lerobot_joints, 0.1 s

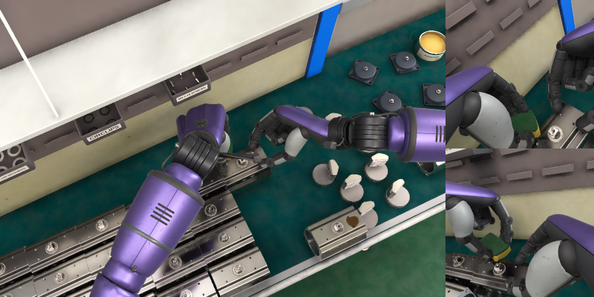R joints 85 50 -86 106 60 -36 88, 854 -133 117, 5 71 -70, 100 -7 -1, 19, tips 28 50 217, 27 115 219, 11 77 116, -18 73 103, -38 71 94. L joints 93 16 -82 76 67 -62 41, 929 -46 127, -3 -12 -99, -91 41 -3, 43, tips 26 -44 218, 42 -113 220, 11 -114 220, -17 -71 113, -37 -69 102. Torso joints 392. Camera 420 196 1322, 38 -18 -91, -50 -87 -3
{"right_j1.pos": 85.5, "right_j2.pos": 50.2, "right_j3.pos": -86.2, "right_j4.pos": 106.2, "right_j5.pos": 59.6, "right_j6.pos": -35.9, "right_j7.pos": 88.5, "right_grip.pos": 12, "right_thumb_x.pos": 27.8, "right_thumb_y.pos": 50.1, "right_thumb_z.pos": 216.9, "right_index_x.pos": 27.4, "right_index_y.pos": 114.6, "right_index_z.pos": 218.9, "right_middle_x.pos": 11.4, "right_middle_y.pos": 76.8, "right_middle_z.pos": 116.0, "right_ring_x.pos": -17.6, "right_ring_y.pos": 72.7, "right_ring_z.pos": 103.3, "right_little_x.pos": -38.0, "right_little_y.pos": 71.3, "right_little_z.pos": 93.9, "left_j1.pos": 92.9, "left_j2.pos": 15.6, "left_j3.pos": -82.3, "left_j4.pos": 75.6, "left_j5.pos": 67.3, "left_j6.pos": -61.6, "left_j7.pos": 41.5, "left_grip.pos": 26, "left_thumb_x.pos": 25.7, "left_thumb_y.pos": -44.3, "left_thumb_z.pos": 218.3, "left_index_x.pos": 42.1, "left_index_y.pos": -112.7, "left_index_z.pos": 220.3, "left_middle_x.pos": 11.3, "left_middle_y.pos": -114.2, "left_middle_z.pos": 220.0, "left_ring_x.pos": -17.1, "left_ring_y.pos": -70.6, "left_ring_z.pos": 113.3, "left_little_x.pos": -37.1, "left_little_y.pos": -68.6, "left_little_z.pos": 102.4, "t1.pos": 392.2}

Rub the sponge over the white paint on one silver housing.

{"right_j1.pos": 85.5, "right_j2.pos": 49.9, "right_j3.pos": -86.6, "right_j4.pos": 105.8, "right_j5.pos": 60.6, "right_j6.pos": -36.3, "right_j7.pos": 87.9, "right_grip.pos": 10, "right_thumb_x.pos": 26.9, "right_thumb_y.pos": 51.1, "right_thumb_z.pos": 216.7, "right_index_x.pos": 26.9, "right_index_y.pos": 112.9, "right_index_z.pos": 217.9, "right_middle_x.pos": 11.3, "right_middle_y.pos": 76.9, "right_middle_z.pos": 116.0, "right_ring_x.pos": -18.0, "right_ring_y.pos": 72.8, "right_ring_z.pos": 103.1, "right_little_x.pos": -36.9, "right_little_y.pos": 70.6, "right_little_z.pos": 94.6, "left_j1.pos": 92.8, "left_j2.pos": 15.3, "left_j3.pos": -82.3, "left_j4.pos": 75.4, "left_j5.pos": 67.2, "left_j6.pos": -61.6, "left_j7.pos": 41.6, "left_grip.pos": 17, "left_thumb_x.pos": 26.0, "left_thumb_y.pos": -49.6, "left_thumb_z.pos": 217.4, "left_index_x.pos": 40.8, "left_index_y.pos": -109.5, "left_index_z.pos": 219.5, "left_middle_x.pos": 11.2, "left_middle_y.pos": -110.6, "left_middle_z.pos": 218.9, "left_ring_x.pos": -17.1, "left_ring_y.pos": -70.6, "left_ring_z.pos": 113.4, "left_little_x.pos": -36.5, "left_little_y.pos": -68.6, "left_little_z.pos": 102.4, "t1.pos": 391.7}
